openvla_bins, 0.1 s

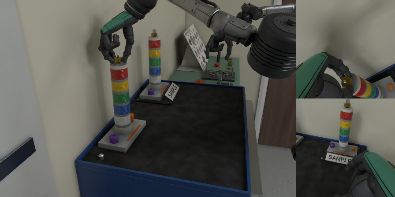R 279 -171 1065, -18 98 -6, -91 -14 39, 39, tips 15 9 125, 15 84 126, 6 44 74, -10 40 66, -21 39 59. L -83 -115 749, 2 92 40, 97 8 -23, 17, tips 16 -32 124, 23 -63 125, 6 -65 125, -10 -41 57, -22 -41 51. Base. Camera 461, -3 -91 -41

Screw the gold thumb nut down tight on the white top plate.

128 128 128 128 128 128 105 128 128 128 128 128 128 128 128 128 128 128 128 128 128 128 128 128 128 128 153 139 5 128 128 128 128 128 128 128 128 128 128 128 128 128 128 128 128 128 128
